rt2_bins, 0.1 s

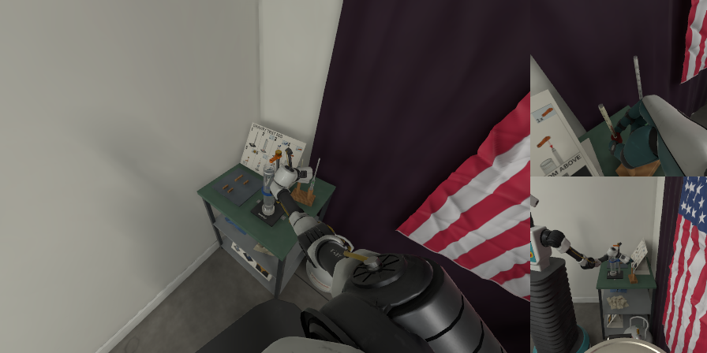R 544 -591 202, 64 -42 -64, -54 -84 0, 1, tips 14 35 123, 16 59 125, 6 44 64, -10 42 57, -22 41 51. Base. Head -33 42. Camera 62 -51 799, 62 -41 -67, -55 -84 0

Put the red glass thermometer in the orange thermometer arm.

0 128 130 144 128 128 128 255 128 128 128 128 128 128 128 128 128 127 129 127 128 128 128 128 128 128 128 128
